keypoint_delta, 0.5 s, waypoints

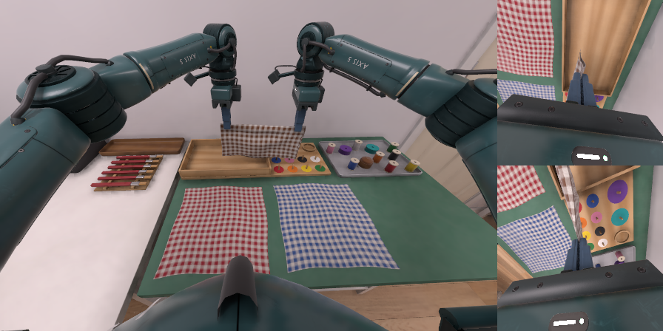R 149 244 452, 2 100 0, 7 0 100, 2. L -66 247 471, 0 100 0, 7 0 100, 2. Base. Camera 434, 0 66 75, 100 0 0

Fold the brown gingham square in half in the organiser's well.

R487500505501502510501499519 L487500503500499509501501518
